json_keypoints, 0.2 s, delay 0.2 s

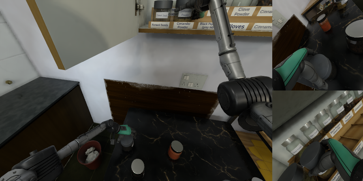R 758 -248 1489, 86 43 -26, 46 -89 3, 85, tips 14 -8 124, 21 91 125, 3 93 125, -13 94 122, -28 88 109. L 487 65 749, 0 0 -100, -30 95 0, 96, tips 15 16 121, 21 -106 124, 4 -110 123, -13 -111 119, -28 -106 101. Base. Head 0 36. Camera 95 0 1469, 81 0 -59, 0 -100 0
{"right": {"points": [654.0, -300.6, 1520.1, 733.6, -201.7, 1487.8, 781.6, -295.2, 1490.7], "thumb": [14.1, -7.9, 124.1], "index": [20.7, 91.2, 125.4], "middle": [3.3, 93.3, 125.5], "ring": [-13.4, 93.5, 121.8], "little": [-28.1, 88.0, 109.5]}, "left": {"points": [487.1, 65.3, 869.0, 469.3, 120.5, 749.0, 504.5, 9.9, 749.0], "thumb": [15.1, 15.9, 121.3], "index": [21.2, -106.4, 123.9], "middle": [4.1, -110.4, 123.2], "ring": [-12.7, -111.3, 119.3], "little": [-28.2, -105.5, 101.5]}, "base": [0.0, 0.0, 0.000], "head": [-0.001, 0.620]}

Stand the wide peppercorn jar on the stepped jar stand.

{"right": {"points": [654.2, -301.1, 1511.0, 737.3, -209.0, 1479.0, 778.3, -288.9, 1481.4], "thumb": [16.1, 37.1, 125.1], "index": [20.2, 64.2, 123.4], "middle": [4.7, 75.0, 123.4], "ring": [-13.3, 86.3, 122.1], "little": [-28.0, 85.3, 110.4]}, "left": {"points": [486.8, 65.3, 869.3, 470.0, 117.5, 749.2, 503.3, 12.8, 749.3], "thumb": [15.2, 13.2, 122.1], "index": [21.1, -100.1, 125.4], "middle": [4.1, -89.5, 125.4], "ring": [-12.6, -90.0, 121.6], "little": [-27.5, -90.8, 108.8]}, "base": [-0.1, 0.0, 0.000]}
